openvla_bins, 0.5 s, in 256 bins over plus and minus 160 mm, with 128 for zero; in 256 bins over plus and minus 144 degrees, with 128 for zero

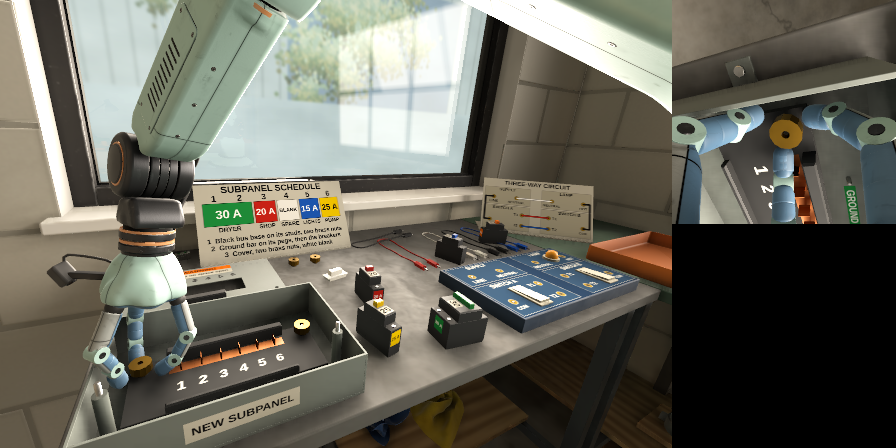R -251 181 394, -12 99 10, 31 -6 95, 35, tips 0 -27 147, 22 12 146, -22 12 145. Base. Camera 330, 5 -95 -30

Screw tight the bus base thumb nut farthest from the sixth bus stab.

128 127 128 128 116 124 41 128 138 128 119 123 128 136 122 128 128 128 128
